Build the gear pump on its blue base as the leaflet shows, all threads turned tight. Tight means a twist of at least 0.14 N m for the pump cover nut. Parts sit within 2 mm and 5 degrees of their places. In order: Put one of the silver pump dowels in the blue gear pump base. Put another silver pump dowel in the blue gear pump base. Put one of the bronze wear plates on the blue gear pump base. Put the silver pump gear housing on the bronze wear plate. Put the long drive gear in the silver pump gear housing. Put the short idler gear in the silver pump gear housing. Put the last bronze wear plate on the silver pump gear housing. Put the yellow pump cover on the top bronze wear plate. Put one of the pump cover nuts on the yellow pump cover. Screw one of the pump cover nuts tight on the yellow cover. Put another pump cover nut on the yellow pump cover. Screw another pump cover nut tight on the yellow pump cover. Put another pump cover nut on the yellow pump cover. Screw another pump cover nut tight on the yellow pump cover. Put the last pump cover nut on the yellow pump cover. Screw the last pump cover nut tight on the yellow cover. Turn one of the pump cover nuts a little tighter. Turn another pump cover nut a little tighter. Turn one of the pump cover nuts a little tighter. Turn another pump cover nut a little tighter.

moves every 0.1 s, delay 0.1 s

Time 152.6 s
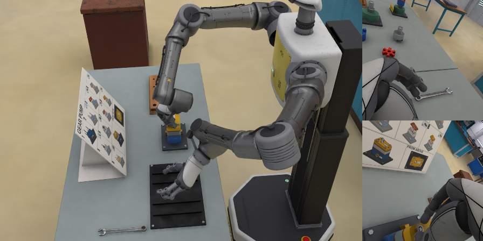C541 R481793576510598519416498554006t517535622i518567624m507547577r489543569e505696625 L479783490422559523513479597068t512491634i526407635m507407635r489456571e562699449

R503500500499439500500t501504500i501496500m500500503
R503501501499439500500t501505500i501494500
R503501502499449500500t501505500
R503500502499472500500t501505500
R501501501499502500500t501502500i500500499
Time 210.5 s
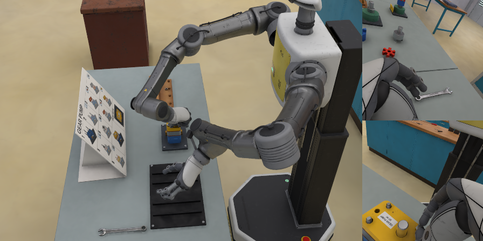C541 R491794576500594535600499503000t518540622i520562624m507547572r489544564e505722623 L479783490422559523513479597068t512491634i526407635m507407635r489456571e562699449

R499499503499538500500t500502499i500498499m500500501r500500501
R500498503500513500500t500499500i500501500
R503498502500480500500
R505497501499454500500t500498500i500501500
R506497500500441500500t500498500i500502500m500500501r500500501
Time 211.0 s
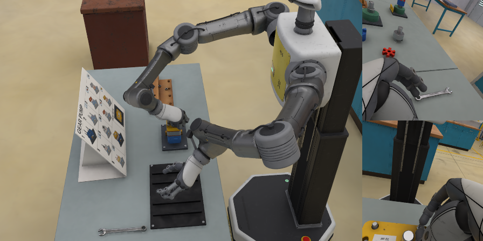C541 R491794577501594534600498501000t518538622i519563624m507547572r489544564e504722625 L479783490422559523513479597068t512491634i526407635m507407635r489456571e562699449

R505497501500439501500t499496500i499504500m500500502r500500502e511473464
R505498503501438501500i499503500m500500505r500500504e510467475
R504498505501438500500m499500505r500500505e508465484
R503499505501438500500m499500504e506465492
R502500505500438500500t500502500i500498500m500501503r500500503e505463497
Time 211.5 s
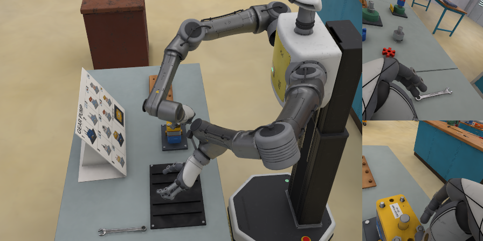C541 R491793577472594520555499584006t517535622i518567624m507547578r489544569e508706615 L479783490422559523513479597068t512491634i526407635m507407635r489456571e562699449

R502500504500438500500t501505500i501495500e503463505
R502500504501442500500
R502500503501464500500t501505500i500495500
R501500502500487500500t501505500i499500500
Rt500503499i500497498
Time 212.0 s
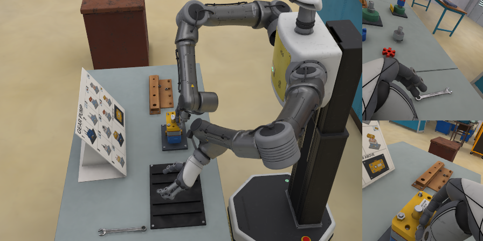C541 R491794577467594492471498596000t518539623i519563624m507547580r489544571e509692617 L479783490422559523513479597068t512491634i526407635m507407635r489456571e562699449

Rt500504498i501495497m500500498r500500497
Rt500504498m500500496
Rt500505498i501494498r500500497
R501500501500505500500t500505498m500500497r500500497
R501500500500524500500t500505498m500500498
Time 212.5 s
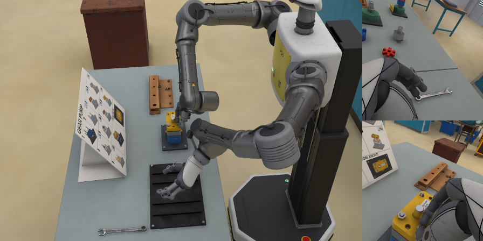C541 R491794577467594492473498596000t518539622i519562624m507548576r489544568e509693617 L479783490422559523513479597068t512491634i526407635m507407635r489456571e562699449

R501500498500546500500
R500500497500558500500t500507498i501494497m500500498r500501498
R500500497500561500500
R499501498500561500500t500507498i501492497m500500497r500501498
R499501499499561501500t500508497i501491496m500500497r500501498
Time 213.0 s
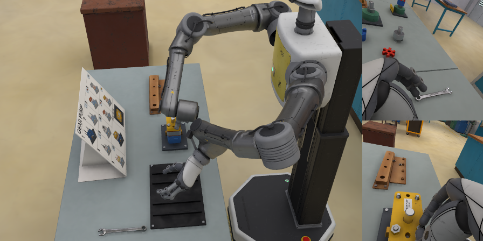C541 R491794576472594520554498584000t518540622i519563624m507548573r489545565e508710614 L479783490422559523513479597068t512491634i526407635m507407635r489456571e562699449

R499501500499561501500t500509497i502490495m500500497r500501498
R498501500499561500500t500510496i502489495m500501497r500501498
R497501501500561500500t500510496r500501498
R497500502500557500500t500508497i501492496
R499499502500538500500t500503499i500497499m500499501r500500501
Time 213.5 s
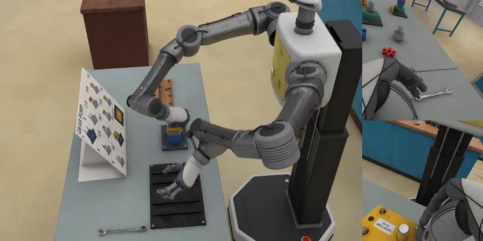C541 R490794576507594534599499484000t518540622i519562624m507549569r489546561e503724628 L479783490422559523513479597068t512491634i526407635m507407635r489456571e562699449

R500498502499514500500t500499500i500501500
R503497501499481500500r500499501
R505497501499454500500t500498500i500501500
R506497500500441500500t500497500i500502500m500500502r500499501
R505497501501438501500t499496500i499504500m500500504r500499503e512474463
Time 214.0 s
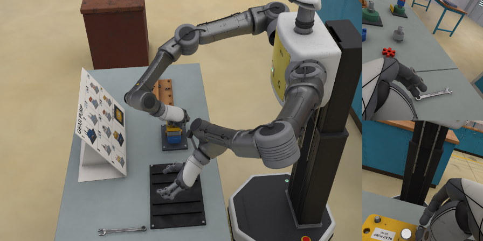C541 R491793576494594533598498522002t518538622i519564624m507548570r489545563e505720621 L479783489422559523513479597068t512491634i526407635m507407635r489456571e562699449

R505498504501438501500m500500506r500499505e510467474
R504499505500438500500m499500506r500499506
R503499505501438500500m499500505r500499505
R502499504501438500500t500502500i500498500m499500504r500499504
R502500504501438500500t501505500i501495500m500500503
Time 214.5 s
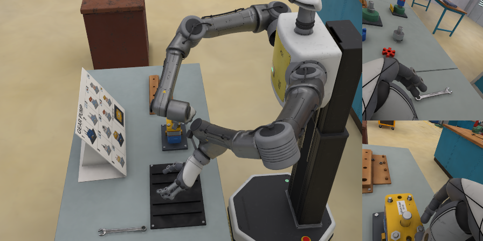C541 R491793577468594513535499594007t517535623i518568624m507547578r489544570e508702615 L479783490422559523513479597068t512491634i526407635m507407635r489456571e562699449

R501501504500442500500t501505500
R502500503500463500500t501506500i501494500
R502499502500491500500t500501500i500499500
R501500500500523500500t500504498i500496497m500500499r500500499
R500500498500547500500t500505498i500495497m500500497r500500497
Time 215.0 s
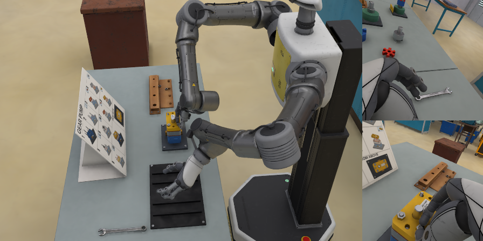C541 R491794577466594493476499597000t518539623i519563624m507547580r489543572e508695617 L479783490422559523513479597068t512491634i526407635m507407635r489456571e562699449

R500500497500559500500t501506498m500500496
R499501498500562500500i501494498r500500497
R499501498500561500500t500506498m500500497r500500497
R498501499500561500500t500507498i501492497m500500497r500500497
R498501500499561500500t501508497m500500497r500500497
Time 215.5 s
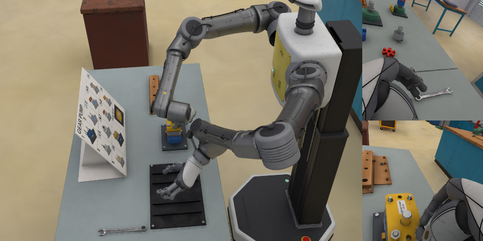C541 R491794576477594526571498571000t518540622i519563624m507547575r489543567e507714615 L479783490422559523513479597068t512491634i526407635m507407635r489456571e562699449

R498501501499561501500t501509497i502491496m500500497r500501497
R497501501499561501500t501510496m500500497
R497500502500557500500t500508497i501493497
R499498503500538500500t500503499i500497499m500500501r500499501
R500496503500517500500t500499500i499500500m500500502
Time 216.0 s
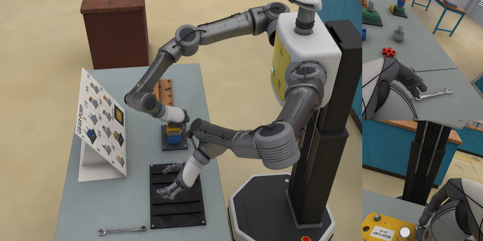C541 R490794576510594533597498476000t518540623i519563624m507547571r489544563e503725631 L479783490422559523513479597068t512491634i526407635m507407635r489456571e562699449

R502496502499505500500i500501500
R502497501
Rt500496500i500503500m500500502r500500503
Rt499494500i499505500m500501504r500500505
Rm500501504r500500505
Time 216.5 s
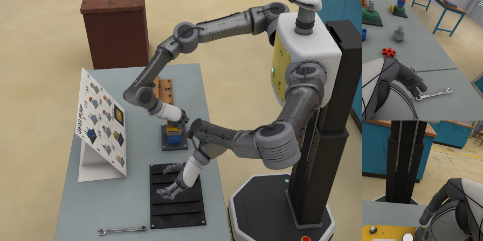C541 R490793576512594532595498468005t517536623i519566624m507547574r489543567e502725633 L479783490422559523513479597068t512491634i526407635m507407635r489456571e562699449

Rt500498500i500502500m500501503
Rm500500502r500500502
Rm500500502
hold
Rm500500502
hold
Rm500499501
hold
R501498501t500499499i500501499
R501496501
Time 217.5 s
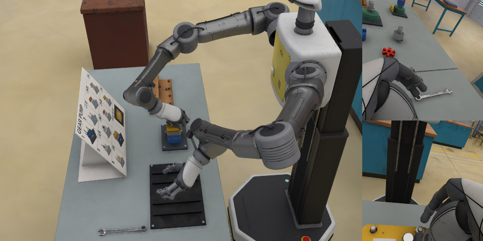C541 R490793576513594532595498468008t517534622i519568624m507547580r489543571e502725633 L479783490422559523513479597068t512491634i526407635m507407635r489456571e562699449

R501491502t500499500
R501483503500499500500e500487499
R500479510499495499500e499485503
R498484525496485496500
R496493541494475494500
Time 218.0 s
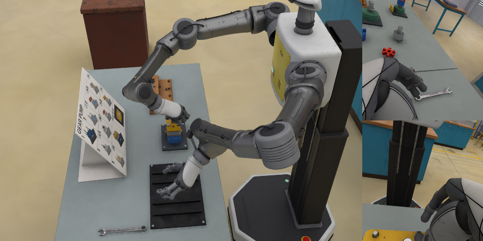C541 R490786580511594531597496478009t517533622i519569623m507547580r489543571e501719636 L479783490422559523513479597068t512491634i526407635m507407635r489456571e562699449

R493498555492467493500
R492500562492462492500e497482525
R492502566492459492500e498469522
R492506566493458493500e499474525
R492511566494458494500e500485533
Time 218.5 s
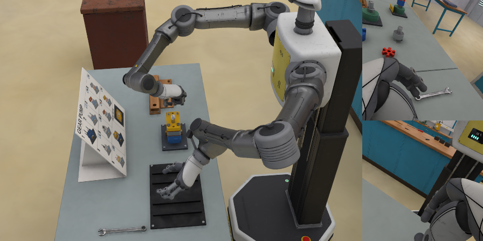C541 R486787611505598521589486544009t517533622i519569623m507547580r489543571e500707651 L479783490422559523513479597068t512491634i526407635m507407635r489456571e562699449

R492516566494458495500e501490536
R491519565494458496500
R492519565495458497500
R492518564496458498500
R492518563496459499500
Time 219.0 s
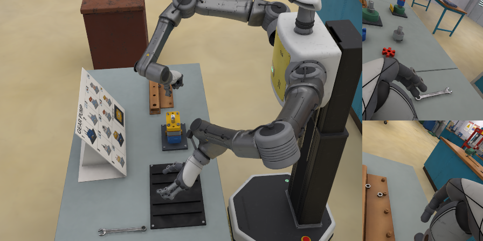C541 R483796640500599512541489590009t517533622i519569623m507547580r489543571e504700674 L479783490422559523513479597068t512491634i526407635m507407635r489456571e562699449

R492518561497460500500
R493517557497463500500
R495516547498469501500e516491536
R497516534498478501500
R498518518499488501500
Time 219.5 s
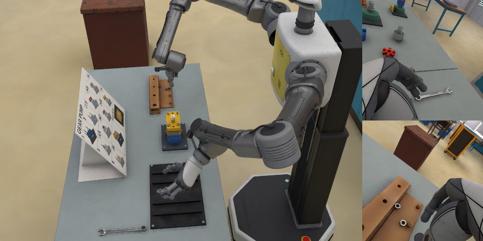C541 R480806669494600504477495597009t517533622i519569623m507547580r489543571e513695695 L479783490422559523513479597068t512491634i526407635m507407635r489456571e562699449

R499517508500495501500
R500510502
hold
hold
hold
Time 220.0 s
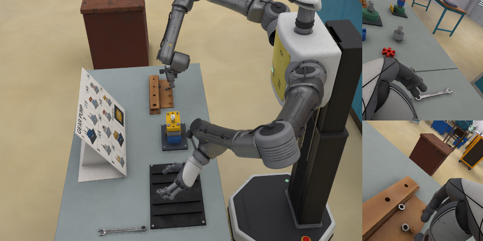C541 R480810670494600503473495596009t517533622i519569623m507547580r489543571e513698695 L479783490422559523513479597068t512491634i526407635m507407635r489456571e562699449

R495507501
R488514502
R487517502
R491514501
R496513501
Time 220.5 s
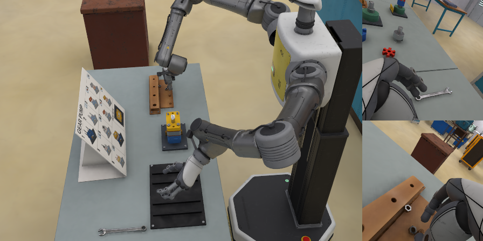C541 R475817671494600504473495596009t517533622i519569623m507547580r489543571e511703693 L479783490422559523513479597068t512491634i526407635m507407635r489456571e562699449

R499510501
R502506501
hold
R501500501
Rt500502500i499499500
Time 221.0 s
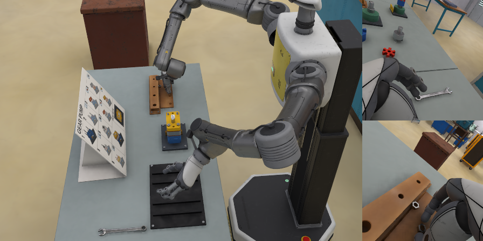C541 R475820671494600503473495596009t517533622i518569623m507547580r489543571e510705693 L479783490422559523513479597068t512491634i526407635m507407635r489456571e562699449

Rt501505500i500496500
hold
Rt501505500i501495500
Rt501504500i501495500
Rt501504500
Rt500502499i500498499
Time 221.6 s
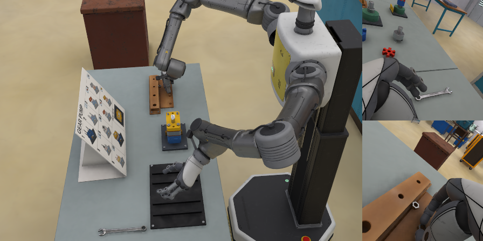C541 R475820671494600504473495596000t518539622i519564624m507547579r489543570e510705693 L479783490422559523513479597068t512491634i526407635m507407635r489456571e562699449

Rt500504498i500497498m500500497r500501497
Rr500500497
Rt500505499i500495498m500500496r500500497
Rm500500497r500500497
Rm500500497r500500497
Rt500504499i501496499m500500497r500500497
hold
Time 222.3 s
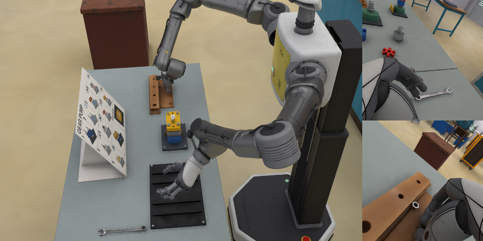C541 R475820671494600504473495596000t518540622i519564623m507547574r489543566e510705693 L479783490422559523513479597068t512491634i526407635m507407635r489456571e562699449

Rm500501497r500501498
hold
R501499500
R501498500r500501499
hold
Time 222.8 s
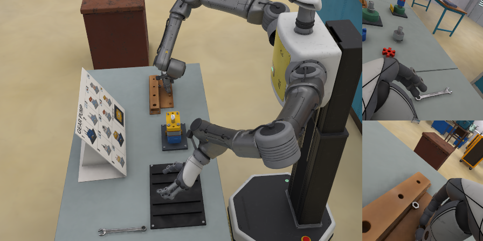C541 R475819671494600504473495596000t518540622i519563624m507548571r489545563e510705693 L479783490422559523513479597068t512491634i526407635m507407635r489456571e562699449

R501498501
R501498501
Rt500505498i500496498
R501498501
R501496501
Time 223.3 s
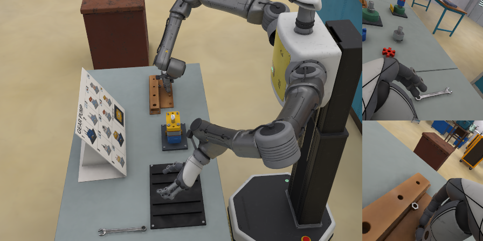C541 R475819671494600504473495596000t518540622i519563624m507548571r489545562e510705693 L479783490422559523513479597068t512491634i526407635m507407635r489456571e562699449

R501495501
R501492500
R501490500
hold
R501497501
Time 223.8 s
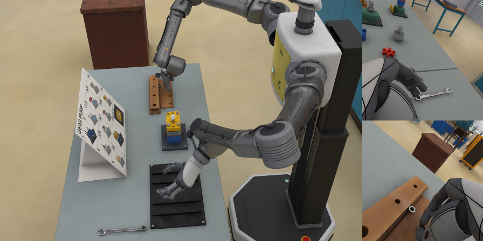C541 R475815671494600504473495596000t518540622i519563624m507548571r489545562e511702694 L479783490422559523513479597068t512491634i526407635m507407635r489456571e562699449

hold
hold
R501489500
R502478497500502500500
R504473485500508500500
R508476471501516500500
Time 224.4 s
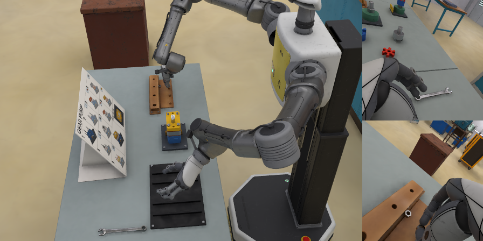C541 R476807667494600504480495598000t518540622i519563624m507548571r489545562e512698694 L479783490422559523513479597068t512491634i526407635m507407635r489456571e562699449

R510479459501522500500
R511481452501525500500e485504461
R511482450501526501500e486505459
R512482450502527501500e487508457
R513482451501527501500
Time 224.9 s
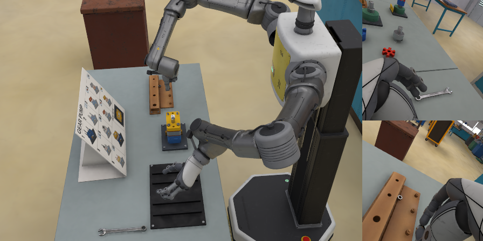C541 R480797643495599509525492596000t518540622i519563624m507548571r489545562e505699676 L479783490422559523513479597068t512491634i526407635m507407635r489456571e562699449

R513482451501527501500
R513483451501527502500
R513483450501527502500
R513483450501527502500e497507463
R513484451501526503500e499500460
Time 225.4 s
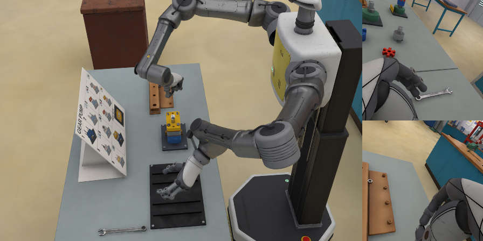C541 R484789619496599514563492577000t518540622i519563624m507548571r489545562e501703658 L479783490422559523513479597068t512491634i526407635m507407635r489456571e562699449

R512487453501525503500e500501461
R511491455501525503500e501506467
R511497459501523503500
R510502465500520503500
R507509478500513502500
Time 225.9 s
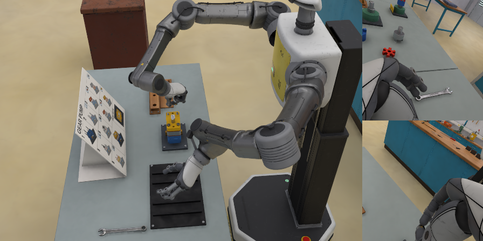C541 R489786597498598518589494545000t518540622i519563624m507548571r489545562e501705642 L479783490422559523513479597068t512491634i526407635m507407635r489456571e562699449

R504515490
R502512498
Rt500504498
Rt500504498
Rt500504498
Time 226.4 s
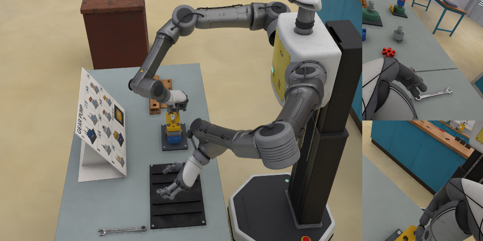C541 R489790594498598518591494540000t518540622i519563624m507548571r489545562e501709640 L479783490422559523513479597068t512491634i526407635m507407635r489456571e562699449

R501500501t500504499
R501502502
R501504503t500504499
R502505503t500505498
R502504502t500505498
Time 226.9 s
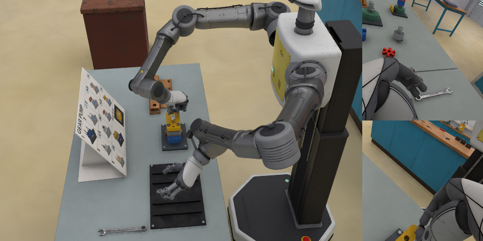C541 R489792595498598518591494540000t518540622i519563623m507548571r489545562e501710640 L479783490422559523513479597068t512491634i526407635m507407635r489456571e562699449

R501503501t500505498
R501503501t500504499
R501502501t500505499
Rt500505499
Rt500505499
Rt500505499
R501501501499503500500t500506498i501495498
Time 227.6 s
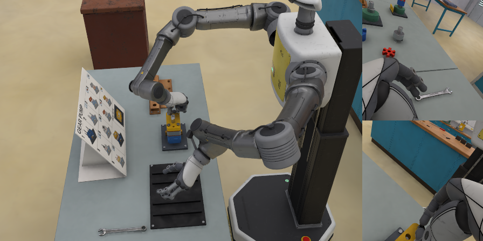C541 R489793594498598518591495540000t518540622i519563623m507548571r489545562e501710640 L479783490422559523513479597068t512491634i526407635m507407635r489456571e562699449

R501501501498517500500t500509497i502492497m500500499
R501501502497533500500t500510496i502490496r500501499
R500501503496541500500t500510497m500501498r500501498
R500501503496543501500t500510497
R501501503496543502500t500510497
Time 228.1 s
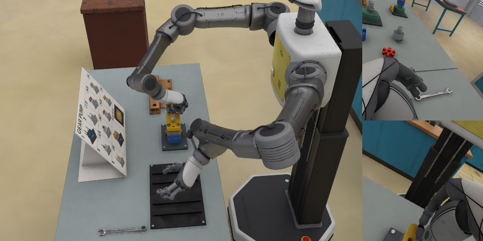C541 R489793594505599512598497482000t518540622i519563624m507549569r489546561e500714654 L479783490422559523513479597068t512491634i526407635m507407635r489456571e562699449

R501501503497543502500t500510496m500500499
R501501503497543502500t500510496e506499548
R501501503497544502500t500510496
R502500502497544503500t500511496i501491496
R502500502497541503500t500508497i501493497
